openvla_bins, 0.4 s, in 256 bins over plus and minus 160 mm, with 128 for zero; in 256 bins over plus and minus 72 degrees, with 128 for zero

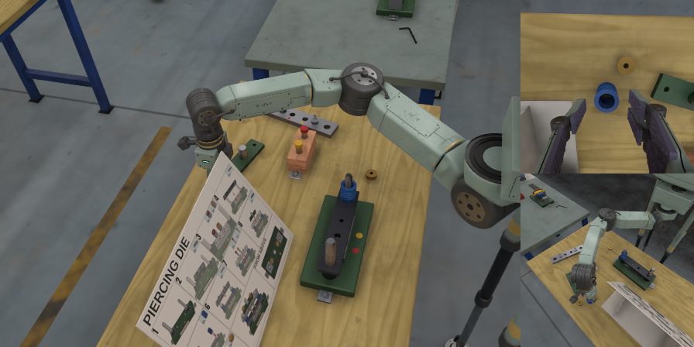R -104 23 1326, 8 68 73, 29 -72 63, 57. Base. Camera 1048, -8 -68 -73

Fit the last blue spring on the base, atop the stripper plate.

130 141 142 128 128 128 36 128 128 128
